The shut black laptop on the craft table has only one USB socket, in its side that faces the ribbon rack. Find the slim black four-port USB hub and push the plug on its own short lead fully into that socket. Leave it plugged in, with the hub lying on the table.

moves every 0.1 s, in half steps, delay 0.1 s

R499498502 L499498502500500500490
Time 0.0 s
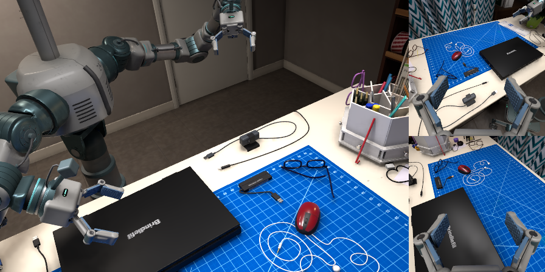C537 R442626350582556509510501401096e346656338 L507603478498545411400501503096e470635568

L501506490503498500500
L504522470506494502482
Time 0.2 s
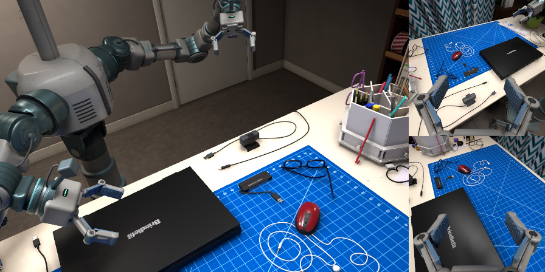C537 R442626350582556509510502401096e346656338 L507603477498545411400501502090e470635568

R497496500 L511538449510490503500
L517550433515486504489
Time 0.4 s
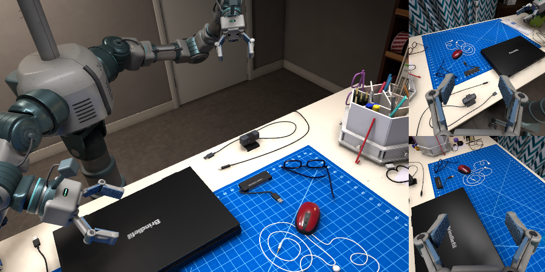C537 R442626350582556509510501401096e346656338 L508607473500548412400499500077e471635567

L517554426517484504500
R497498500 L517556423517482504489
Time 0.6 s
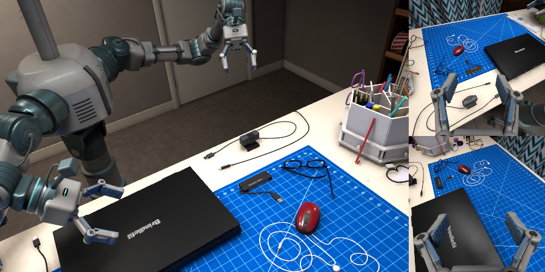C537 R442626350582556509510501401096e346656338 L511615463504554416400497493067e475636560

L518558422517482504500
L518560422519482505489
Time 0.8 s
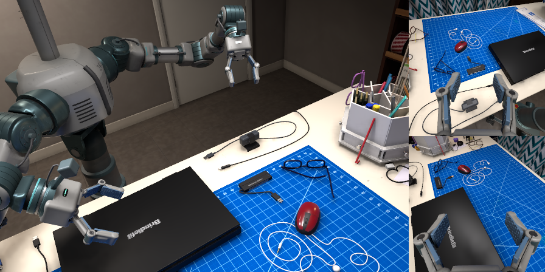C537 R442626350582556509510501401096e346656338 L512619456508559419401496488058e476636557

L517560423519482505500
L517558423517482504489
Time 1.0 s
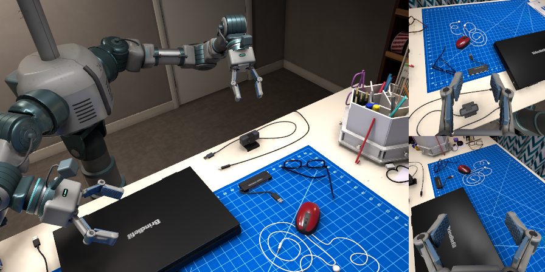C537 R442626350582556509510501401096e346656338 L514626448511565424402495482049e480636550

L517558423517482504500
L517558423519482503489
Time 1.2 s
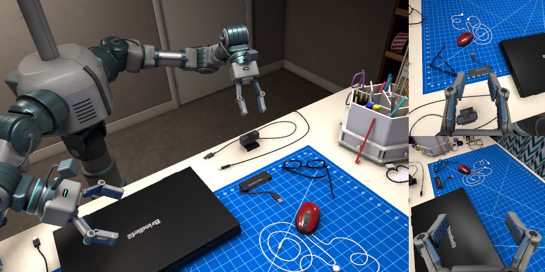C537 R442626350582556509510502401096e346656338 L516633439514570430403495476040e482637543

L519558424519482503500
L519558424517482504500
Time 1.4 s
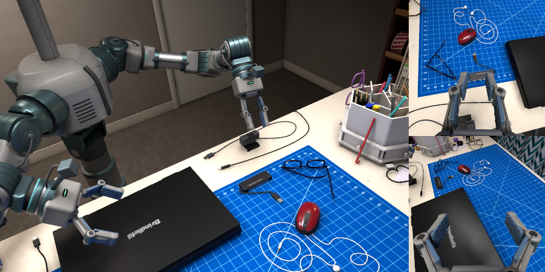C537 R442626350582556509510502401096e346656338 L519641428518576438405496468030e485637529

L517560426517482504500
L518562429517484504500
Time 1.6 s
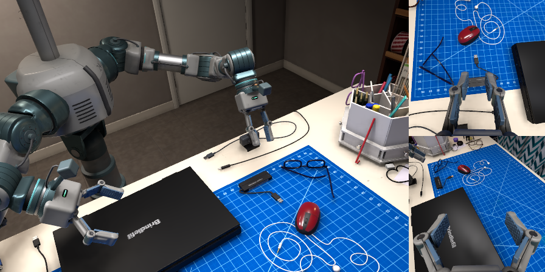C537 R442626350582556509510502401096e346656338 L521648419520581444408496461030e486636520

L517568436517484504500
L516574446516482503500
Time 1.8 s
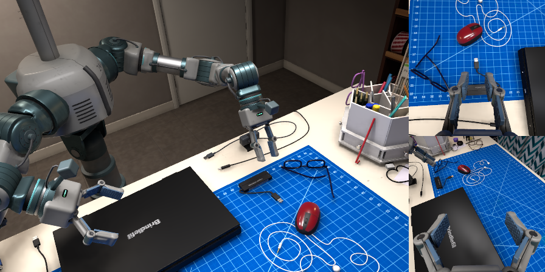C537 R442626350582556509510502401096e346656338 L522654414521584449409497458030e486636515

L514570462514484502500
L511558478512488502500
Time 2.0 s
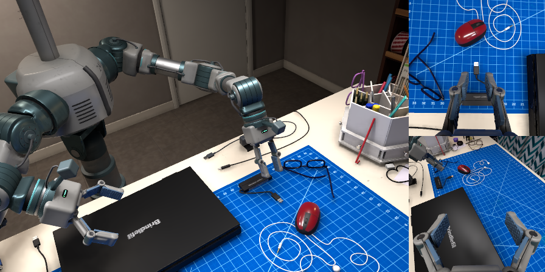C537 R442626349582556509510502401096e346656338 L524662408523587456412499452030e485636506

L505538491507492501500
L502516501
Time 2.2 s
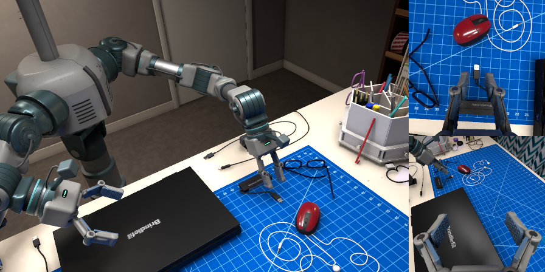C537 R442626349582556509510502401096e346656338 L525669405524589461414500448030e483637500

L499500504
hold
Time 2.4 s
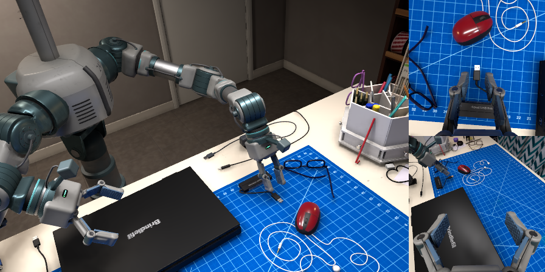C537 R442626350582556509510502401096e346656338 L525670405524589461415500448030e483637500

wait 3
L497494503
hold
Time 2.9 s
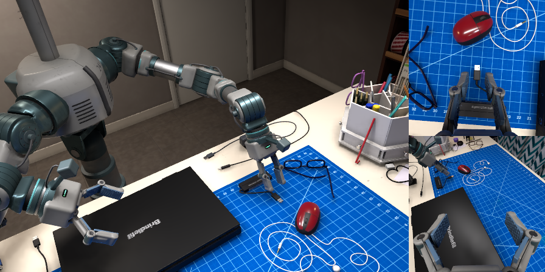C537 R442626350582556509510502401096e346656338 L525669405524589461415501448030e483637500

hold
L499496504
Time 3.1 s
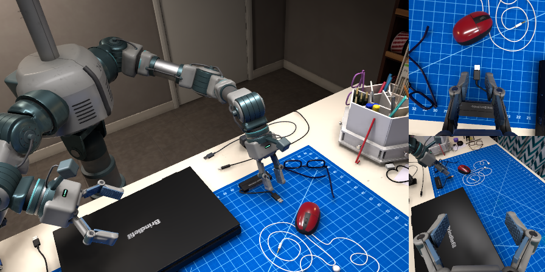C537 R442626350582556509510502401096e346656338 L525669405524589461415501448030e483637500

hold
L497500503
L497514503499500502500
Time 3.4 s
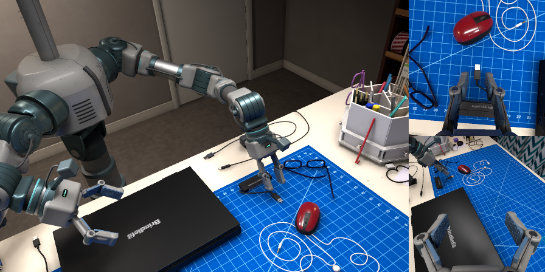C537 R442626350582556509510502401096e346656338 L525669406524589461415500448030e483637501

L496528505
L496532505
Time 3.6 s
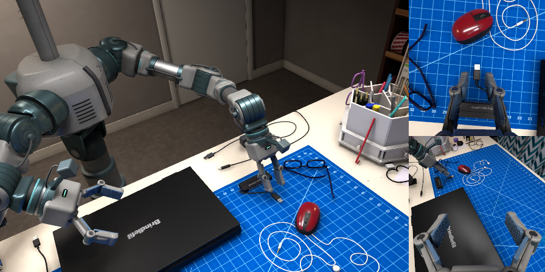C537 R442626350582556509510502401096e346656338 L525673406523589461415500448030e483639501

L497528503
L499520504502500501500
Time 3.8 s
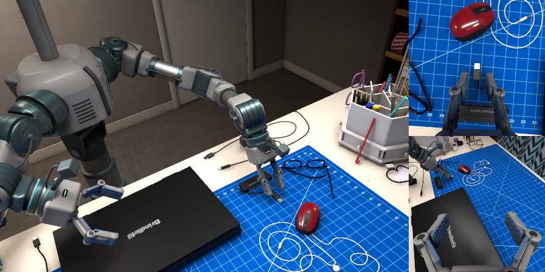C537 R442626350582556509510502401096e346656338 L525676406523589461415500448030e482641501

L499512502
L499506502
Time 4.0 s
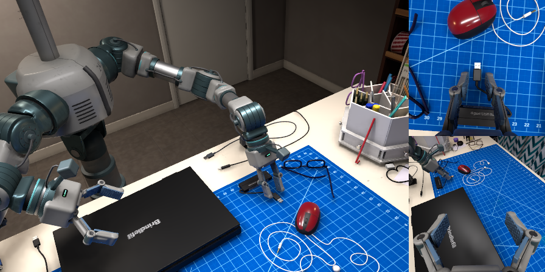C537 R442626350582556509510502401096e346656338 L525678406523589461415499448030e482641501

hold
L499498504
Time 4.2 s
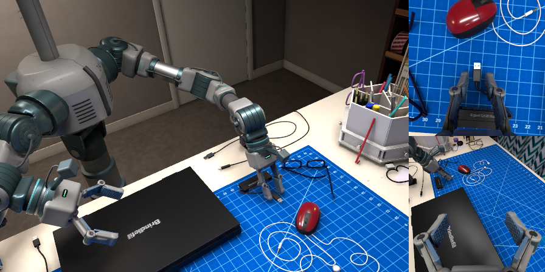C537 R442626350582556509510502401096e346656338 L525679406523589461415499448030e482641501

L497496503498500499470
hold
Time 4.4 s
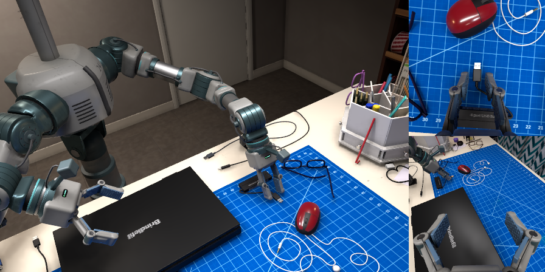C537 R442626350582556509510502401096e346656338 L525679406523589461415499448029e482642501

hold
hold
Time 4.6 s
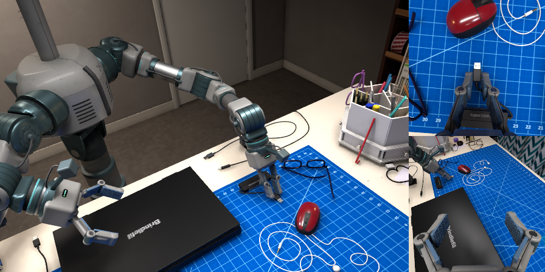C537 R442626350582556509510502401096e346656338 L525678406523589461415500448015e482642501

hold
hold
L492484504499514502500
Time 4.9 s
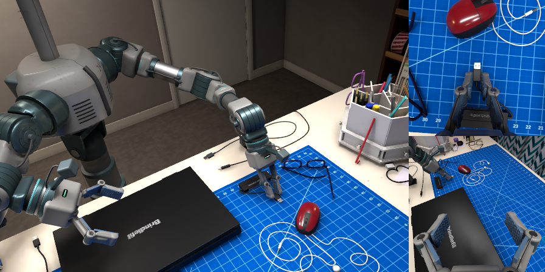C537 R442626350582556509510502401096e346656338 L525678406523589461415500448015e482642501

L485470506500526500500
L481468507500532500500e503492503
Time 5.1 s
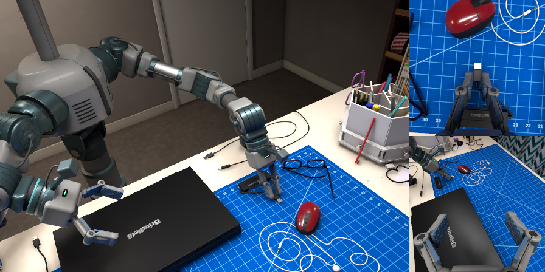C537 R442626350582556509510502401096e346656338 L524677406520589459411499454015e483641502

L479472506502536501500e501494498
L476478506500538503500
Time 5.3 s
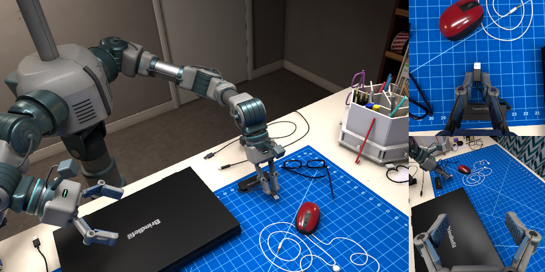C537 R442626350582556509510502401096e346656338 L522674406515589457406500465015e483640503

L474482507499536502500
L472486508500536500500
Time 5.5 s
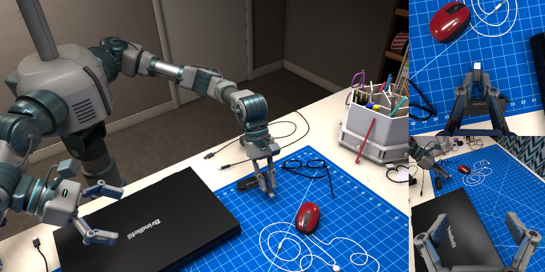C537 R442626350582556509510502401096e346656338 L519672407509589456402499479015e483640504

L470488508500538500500
L468490507500538500500
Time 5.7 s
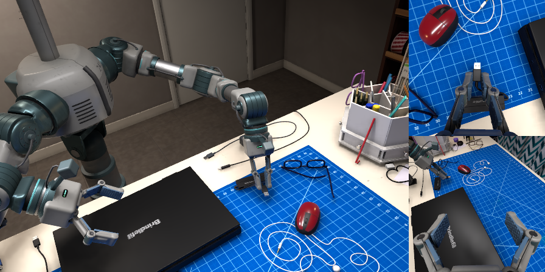C537 R442626350582556509510502401096e346656338 L517671407505589455401499489015e483639504

L470492508500536500500
L470496508502536501500
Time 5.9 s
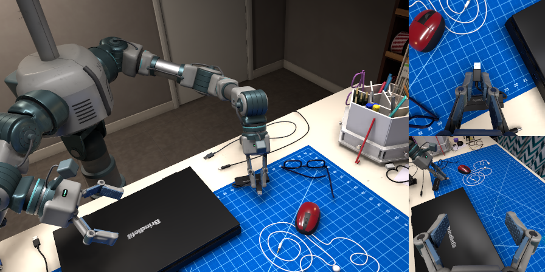C537 R442626350582556509510502401096e346656338 L514670408498589455400500503015e484639505

L470496508500538503500
L468498510499538502500
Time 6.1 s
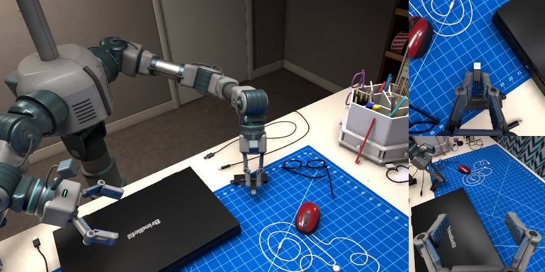C537 R442626350582556509510502401096e346656338 L511670409492589456401500517015e484639505

L468498510500538500500
L468502510500536500500
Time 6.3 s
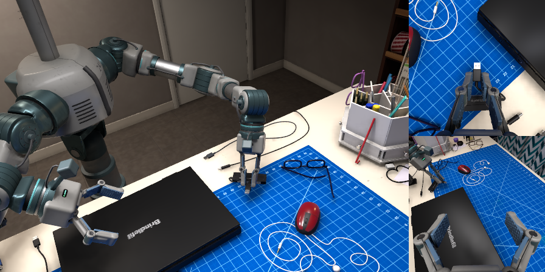C537 R442626350582556509510502401096e346656338 L506670410484589458406499534015e484639505

L470502508500536500500
L470504508502538501500
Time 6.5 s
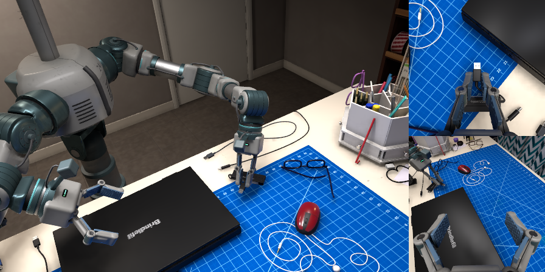C537 R442626350582556509510502401096e346656338 L504670410480589460410500544015e484639505

L471506510502538501500
L471508510500536500500
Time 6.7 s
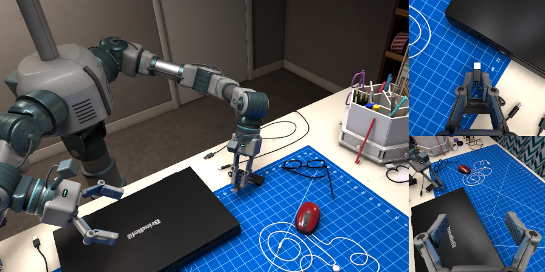C537 R442626350582556509510502401096e346656338 L501671411474589463417499556015e483639504

L472510508500536500500
L475514508500536500500
